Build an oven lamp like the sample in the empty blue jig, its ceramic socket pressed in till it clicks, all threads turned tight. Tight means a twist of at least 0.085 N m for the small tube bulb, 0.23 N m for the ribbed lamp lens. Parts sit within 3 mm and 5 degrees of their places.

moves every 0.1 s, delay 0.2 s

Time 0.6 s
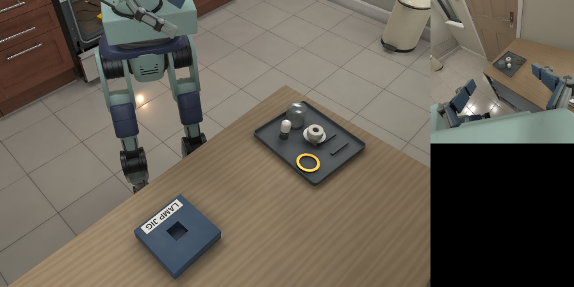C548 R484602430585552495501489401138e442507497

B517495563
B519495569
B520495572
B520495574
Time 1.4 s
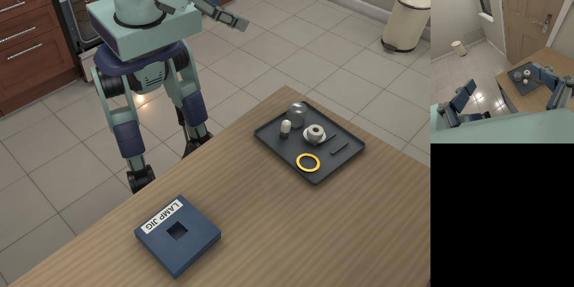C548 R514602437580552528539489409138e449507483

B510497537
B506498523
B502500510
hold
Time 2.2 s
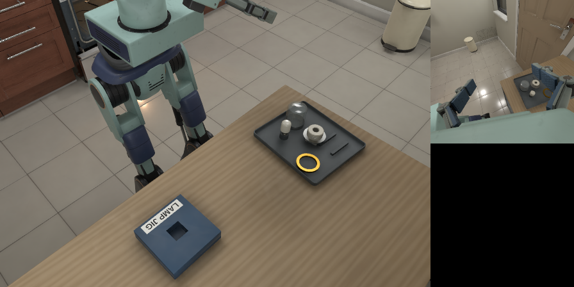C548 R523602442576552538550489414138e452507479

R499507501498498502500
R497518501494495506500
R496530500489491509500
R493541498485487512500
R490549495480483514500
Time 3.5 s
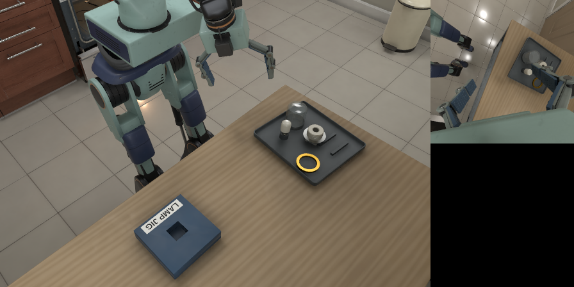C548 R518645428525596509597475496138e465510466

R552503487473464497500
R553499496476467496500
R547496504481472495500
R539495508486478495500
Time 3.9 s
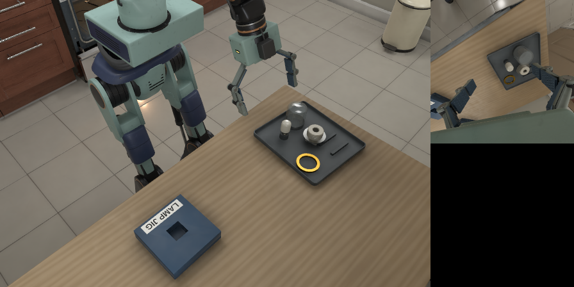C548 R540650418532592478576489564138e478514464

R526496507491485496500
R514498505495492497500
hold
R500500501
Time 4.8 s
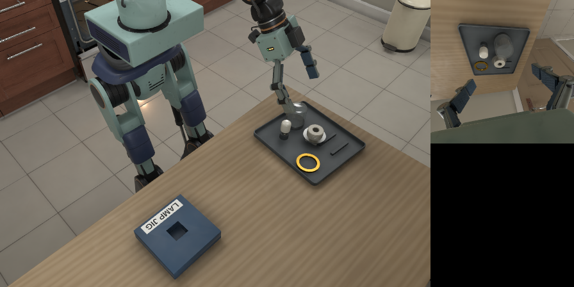C548 R555648421545585472553500585138e483515465

R508513495500512500460
R510517494500515500460
R511519493500516500462
R512518492499514500500
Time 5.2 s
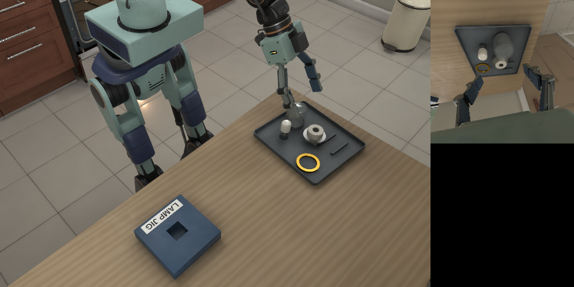C548 R557652420541585468562500579099e491518470

R511518491498512500500
R509518491499508499500
R507518492500504499500
R505516492
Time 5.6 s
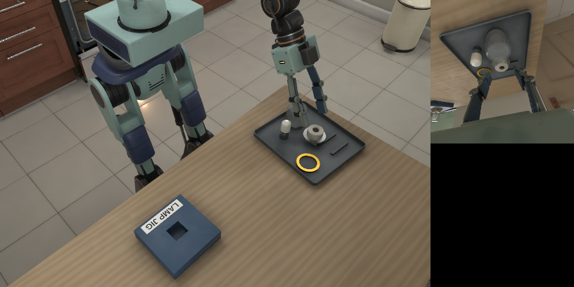C548 R562660416533585459577500564061e506526479

R505513494
R504509496
R502505497
R501502499
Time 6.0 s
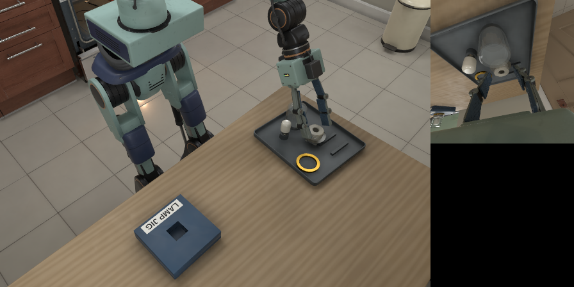C548 R565667413532585458579500561061e513532476

hold
hold
R500500500500500500460
R500500500500500500460
R500500500500500500460
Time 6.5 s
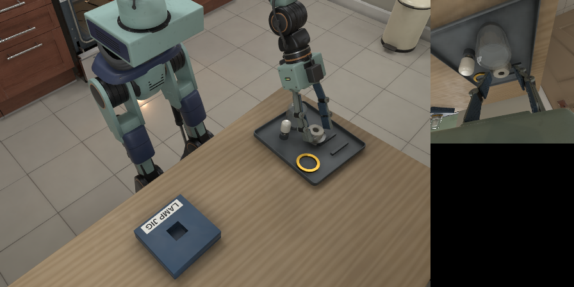C548 R566668412533585458579500561061e514533474

R500500500500500500460
R500500500500500500490
R500500500500500500490
R500500500500500500490
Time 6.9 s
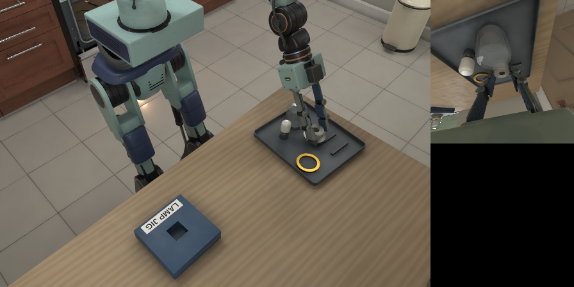C548 R566668412533585458579500561039e514533474

hold
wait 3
R500496500
R500490500
R500482500
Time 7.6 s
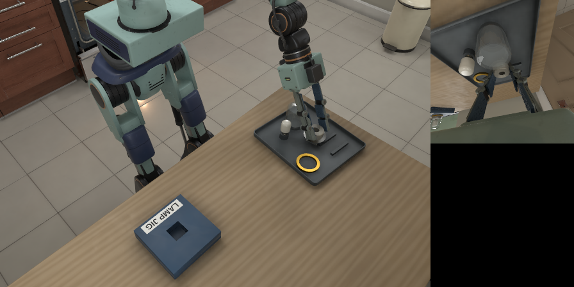C548 R566668412533585458579500561039e513533474

R499475500
R495471496
R489473491500501501500
R480479483
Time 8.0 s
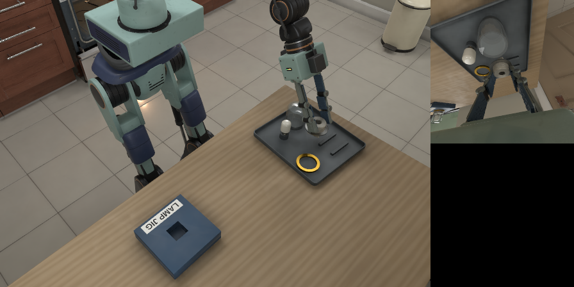C548 R565658412533585458579500561039e507527478

R472486477500501500500
R464492470500502500500
R460495467500502500500
R459497465500502500500
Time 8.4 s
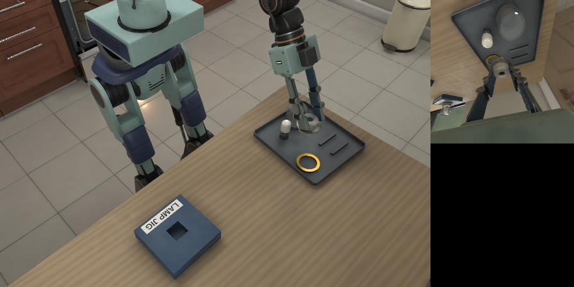C548 R556652404532585458580500560039e500522475

R458498464
R458499465500502500500
R457500465
R457500465500502500500
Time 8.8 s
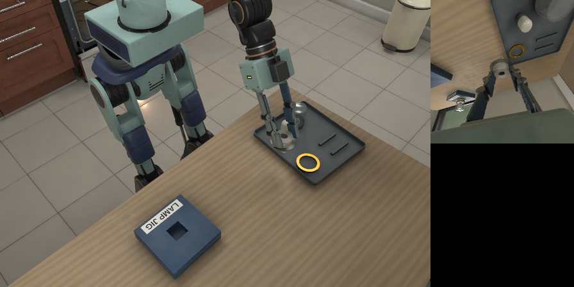C548 R536650387531585457582500558039e485518457

R457500465500502500500
R458501465500502500500
R458502465500502500500
R457502464500502500500
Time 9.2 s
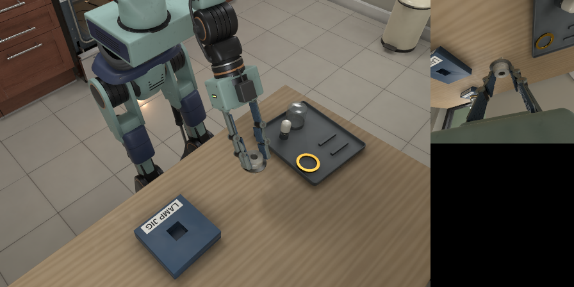C548 R518651372530585456583500556039e470519444

R457502465499502500500
R457503465499502500500
R457504465500503500500
R459506467
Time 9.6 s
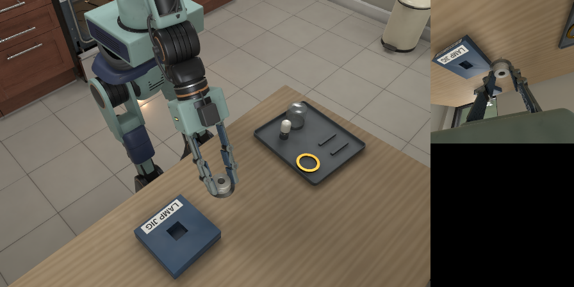C548 R500652356528585455584500554039e454523434

R464507470499502500500
R472509477
R481509485
R489508492
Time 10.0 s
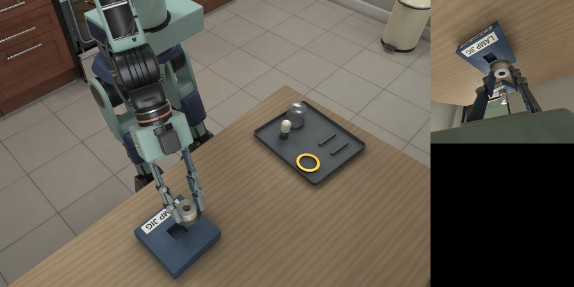C548 R486654344527585454586500551039e443527428

R496506497
R499503499
hold
hold
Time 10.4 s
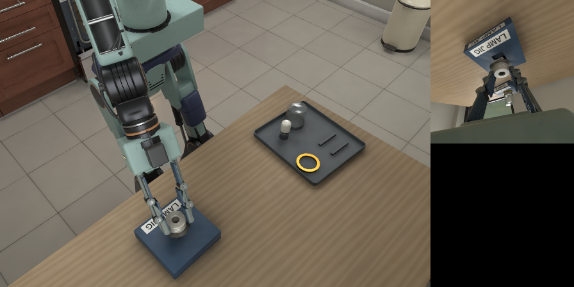C548 R482658341527584454586500551039e438531424

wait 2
R500501501501501500500
R500502501
R500504501500501500500
R500506501500502500500
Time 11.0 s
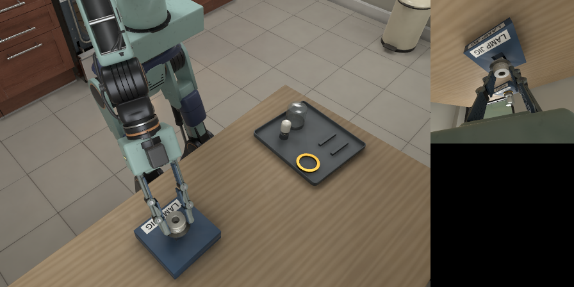C548 R482658341527585454586500550039e439531424

R500508501500502500500
R500509501
R499509501500501500500
R500508501
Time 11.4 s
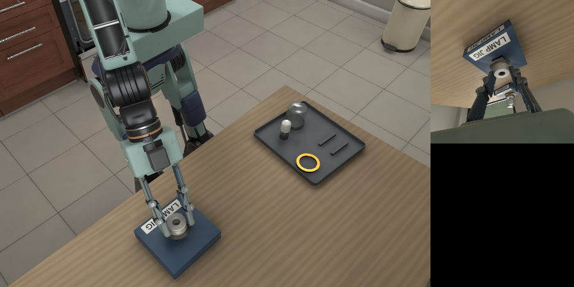C548 R482661341526585454587500548039e441532423

R501508500
R501506499
hold
hold
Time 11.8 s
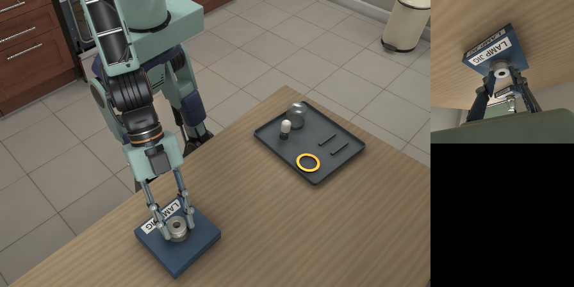C548 R482664341525585454588500548039e442533421

R500502500
R500505500
R500509501
R500511501
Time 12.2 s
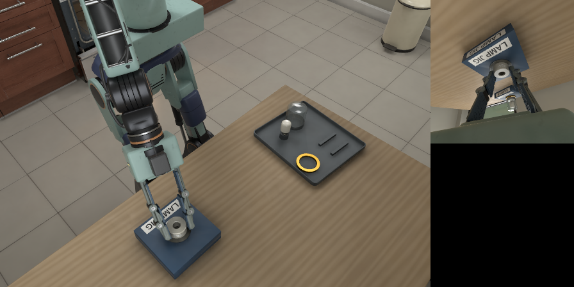C548 R482665341525585453588500548039e442534421

R500514501
R500516501
hold
R500515501
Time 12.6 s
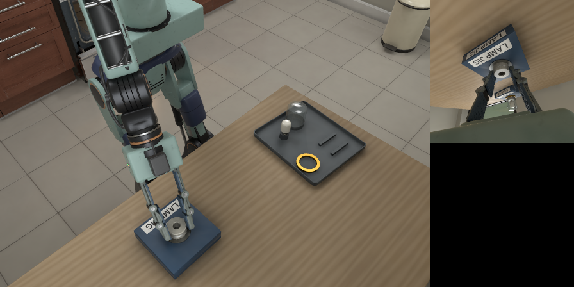C548 R482665342526584452588500548039e442535420

R500513501
R500511501
R501507500
R501503500
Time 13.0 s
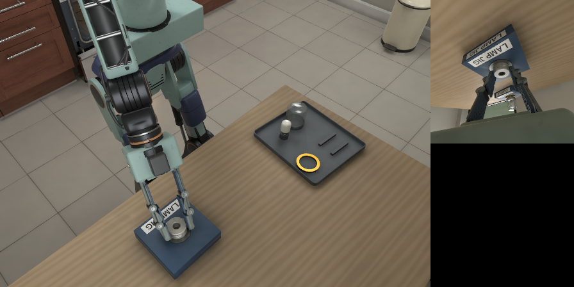C548 R482665342526584452588500548039e441535420

R501501500
R501499500
R501498499
hold
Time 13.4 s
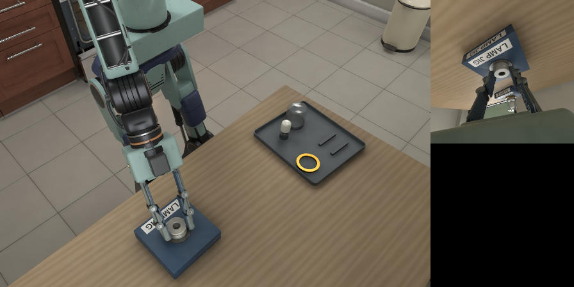C548 R482665342526584453588500548039e441534421

hold
R500500500
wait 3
R500500500500500500517
hold
hold
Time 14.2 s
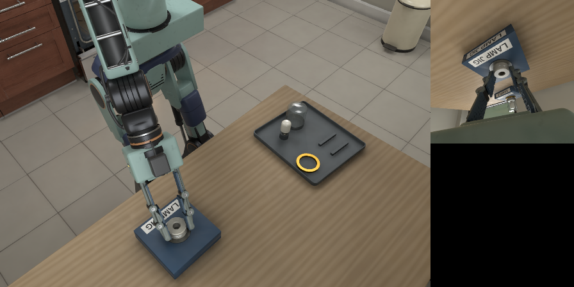C548 R482665342526585453588500548039e442534421

hold
hold
hold
R500498500
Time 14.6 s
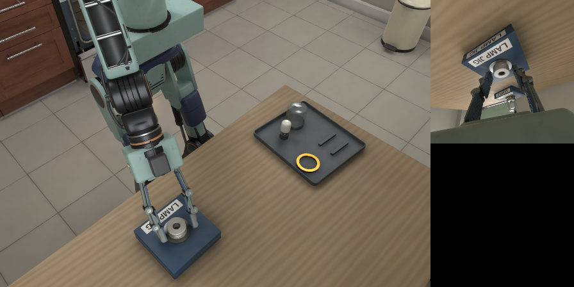C548 R482665341526585453588500548056e442534421

R501494500
R503490502500499500500
R507486505501496501500
R513485509502492502519
R523487515503487502500
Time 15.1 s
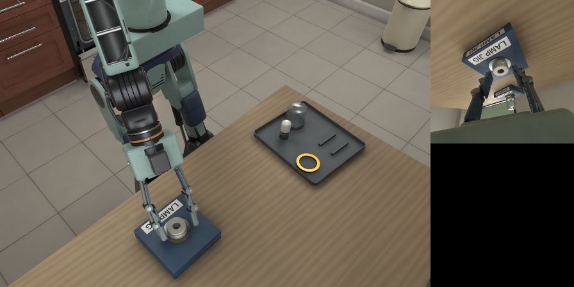C548 R482663342526585454588500548056e441533422

R532491522503482502500
R539495526503479502500
R543499529504476501500
R543501530503476500500
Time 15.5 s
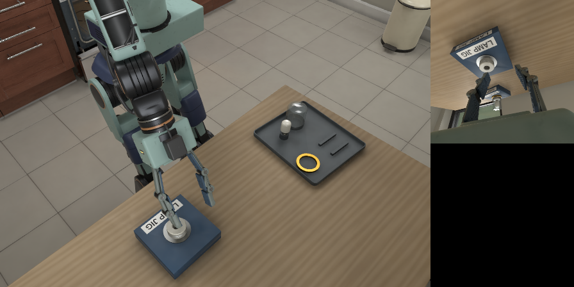C548 R491657348531587462577500564075e439530425

R543502530502476499500
R544503530502475498500
R544504529502475497500
R543504529501475496500
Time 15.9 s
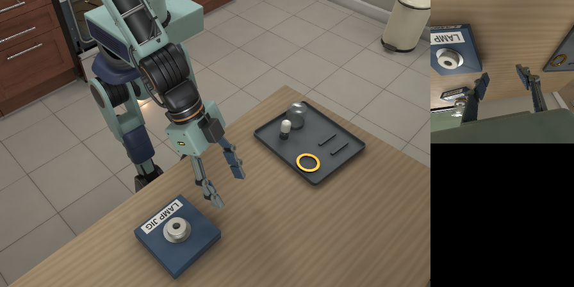C548 R510657362540589478550499587075e437534422

R543505530500476495500
R543506530499476494500
R542507529499477493500
R541508527499479492500
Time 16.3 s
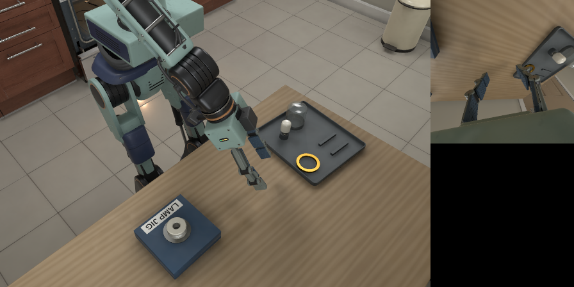C548 R529659374550587496515496599075e435544414

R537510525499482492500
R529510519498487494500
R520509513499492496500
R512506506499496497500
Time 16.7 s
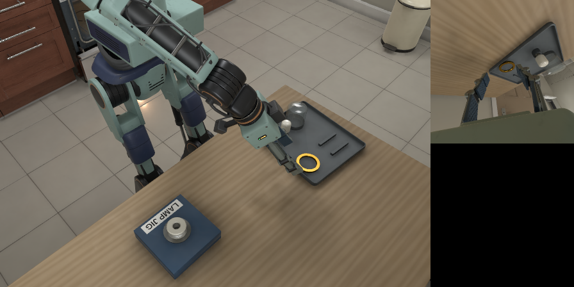C548 R547663387558581513481498598075e438560404

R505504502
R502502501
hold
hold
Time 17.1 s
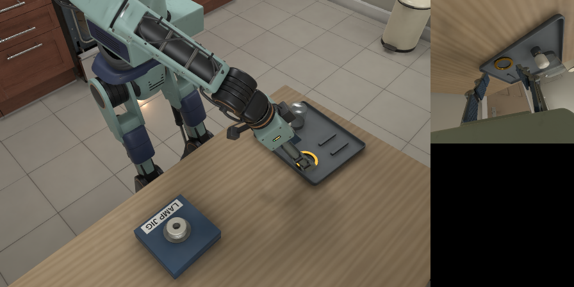C548 R552665390560579515475500597075e439563402

hold
hold
R499496501501502502500
R499492503501506503500
R500485508502512505500
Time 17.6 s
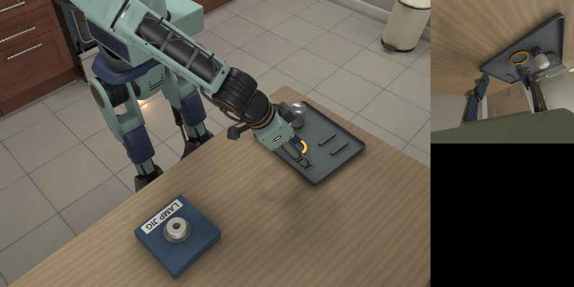C548 R552665390559579515476500597075e440562403

R499481511503517508500
R499479514503522510500
R498480516503526510491
R498486517502529509500
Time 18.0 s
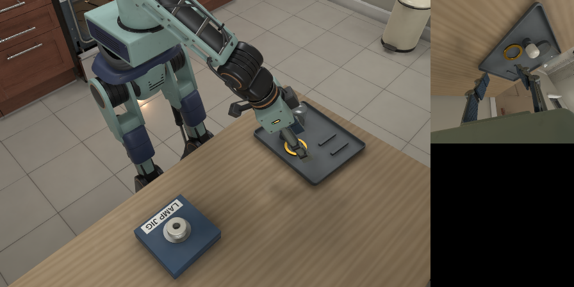C548 R551658395552585504501495600075e450542413

R498492516501529508500
R499497514500525506500
R499501512500522504500
R499505510499520503500
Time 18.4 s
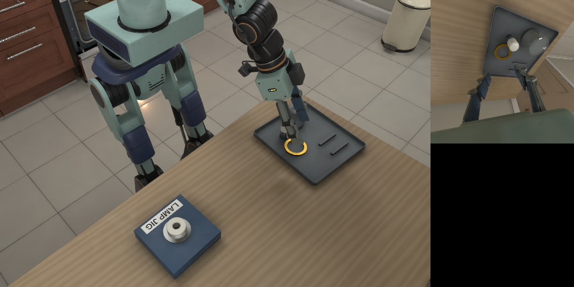C548 R551654401542590488537495593066e466526431

R500508510499518502500
R500511510499517502500
R499513508498517502500
R500515507498515501500
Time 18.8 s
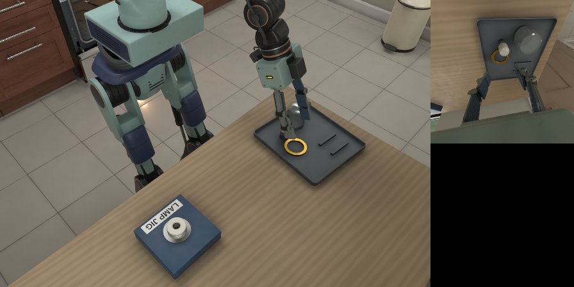C548 R550657406533591475565497576066e487521452

R502516505497513500500
R501513501498508501500
R501508500
R500503499
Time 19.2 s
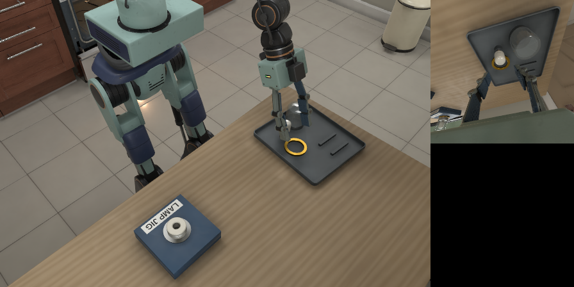C548 R550663408527591468578499563066e498523462

R500502500500500500500
hold
hold
hold
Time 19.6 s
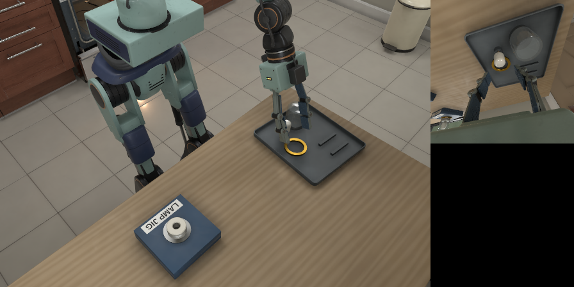C548 R551664408526591467578500562066e501525464

R501503500
R502507498
R503512496
R504515495
R504516495
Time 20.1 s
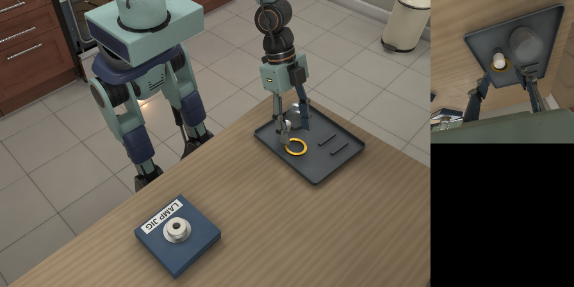C548 R551665407526591467578500562066e503526463

R504514495
R503510496
R502506498
hold
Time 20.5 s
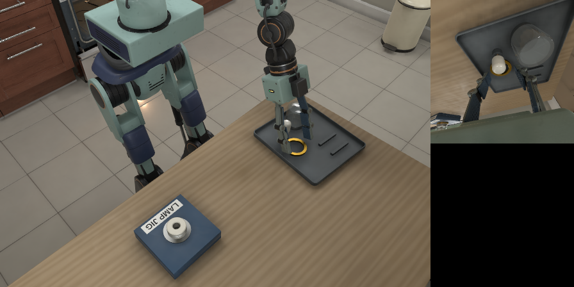C548 R553673405526591467578500562066e508532459

hold
R499500500500500500487
hold
R500500500
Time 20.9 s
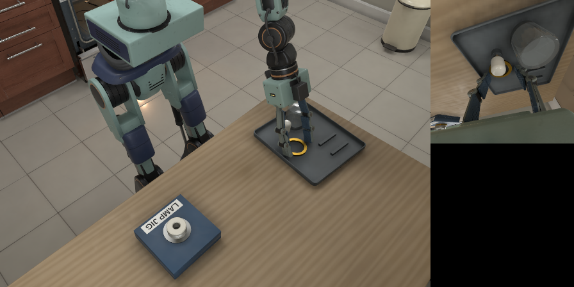C548 R553674405526591467578500562066e508532459

hold
hold
hold
R500496500500500500495
R500491500
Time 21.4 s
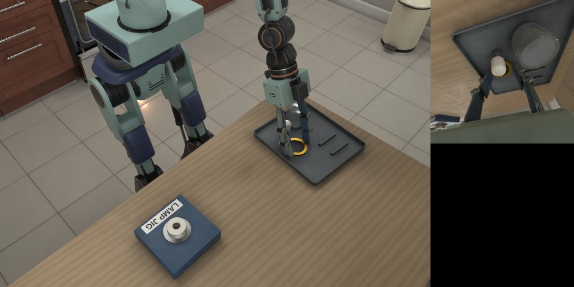C548 R553674405526591467578500562056e508532459

R500482500
R499474499
R495470496
R490469492500502500500
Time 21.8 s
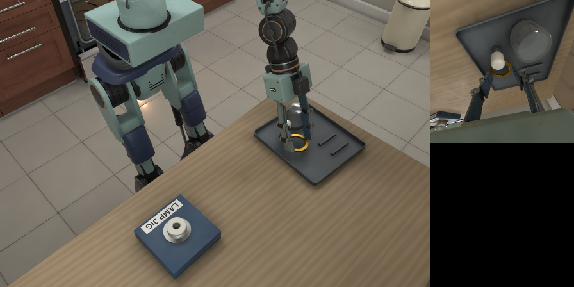C548 R553666405526591467578500562056e503528461

R482471484500504500500
R474475477500505500500
R467479471501506500500
R463481468501507500500e468490485
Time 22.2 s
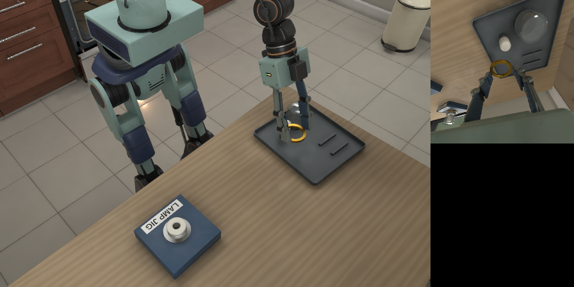C548 R546654398525591466581500558056e492520461

R462484466500508500500
R461488465500508500500
R460492465500508500500
R459495464500508500500
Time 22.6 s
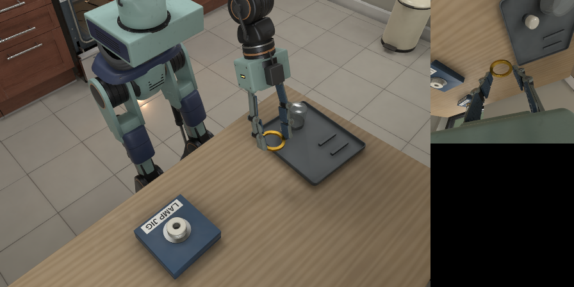C548 R530647384521591464587499549056e480517455

R458497464500508501500
R459499464500508501500
R459501464499508500500
R459504464499508500500
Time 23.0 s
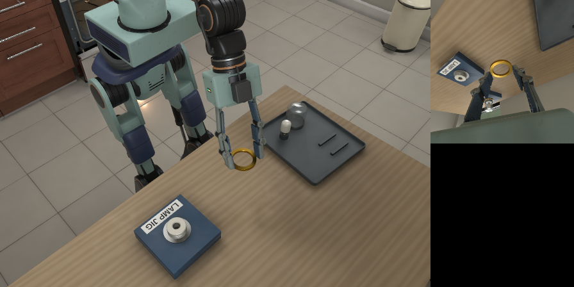C548 R512645368516591462592499538056e472518448

R460508465499508500500
R461512466499507500500
R462515467499507500500
R466516470499507500500
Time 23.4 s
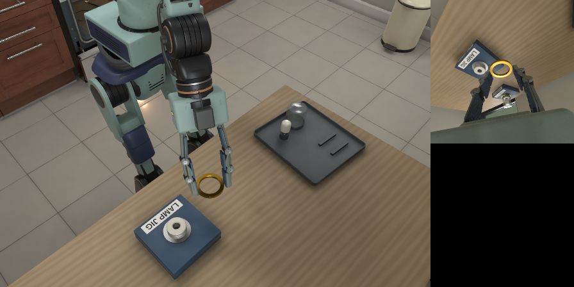C548 R495649352512591460596499528056e466522438

R474516477499505500500
R482514485499503500500
R490510492499502500500
R497507497
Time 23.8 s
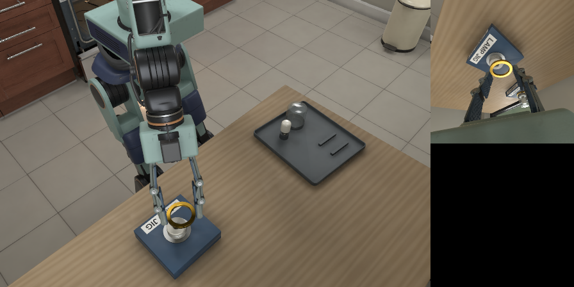C548 R484655342509591459598499521056e463526430

hold
R500501501
hold
hold
